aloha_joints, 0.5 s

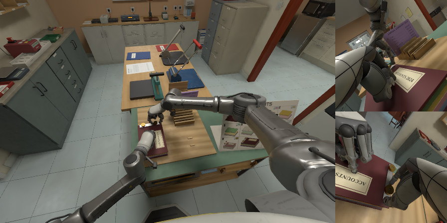R joints 57 35 -73 87 81 -43 -24, 638 -25 943, 0 0 -100, 17 98 0, 21, tips 14 25 134, 16 78 136, 7 47 79, -11 44 71. L joints 8 23 -57 100 -48 -36 74, 534 -3 931, 52 -24 -82, -75 33 -57, 0, tips 22 -48 87, 18 -52 135, 7 -47 80, -11 -43 71. Torso joints 907. Base. Head -10 48. Camera 133 -14 1603, 66 -12 -75, -17 -98 0
[0.147, 0.396, -0.998, 1.737, -0.831, -0.629, 1.293, 0.00, 0.022, -0.048, 0.087, 0.018, -0.052, 0.135, 0.007, -0.047, 0.080, -0.011, -0.043, 0.071, 1.003, 0.612, -1.282, 1.527, 1.416, -0.747, -0.420, 0.20, 0.014, 0.025, 0.134, 0.016, 0.078, 0.136, 0.007, 0.047, 0.079, -0.011, 0.044, 0.071, 0.907, 0.000, 0.000, 0.000, -0.174, 0.837]

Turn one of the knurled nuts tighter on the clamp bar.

[0.148, 0.396, -0.997, 1.736, -0.831, -0.628, 1.293, 0.00, 0.023, -0.047, 0.087, 0.018, -0.052, 0.135, 0.007, -0.047, 0.080, -0.011, -0.043, 0.071, 1.027, 0.577, -1.251, 1.436, 1.601, -0.839, -0.725, 0.19, 0.014, 0.025, 0.134, 0.016, 0.075, 0.136, 0.007, 0.047, 0.080, -0.011, 0.043, 0.070, 0.906, 0.000, 0.000, 0.000, -0.176, 0.837]
